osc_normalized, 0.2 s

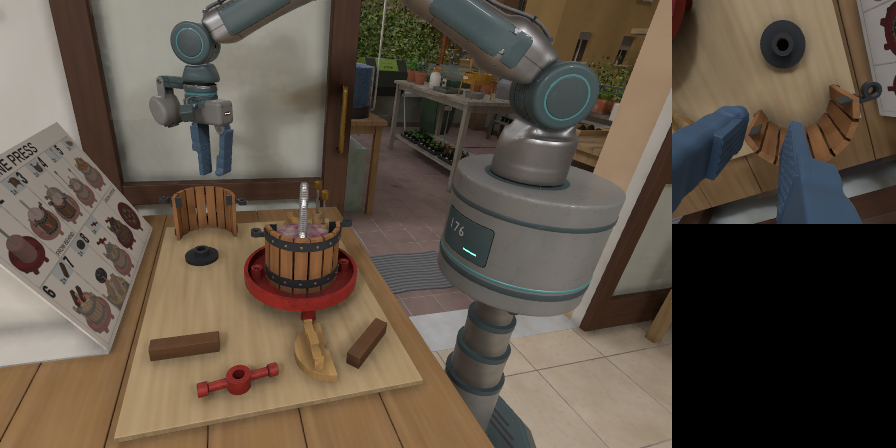R 683 -256 188, -1 2 -100, 74 -67 -2, 29. Base. Camera 730 584 466, -35 -82 -44, -93 36 7

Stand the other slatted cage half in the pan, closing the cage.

[0.111, -0.262, -0.140, -0.003, 0.008, -0.451, 0.35, 0.000, 0.000, 0.000]
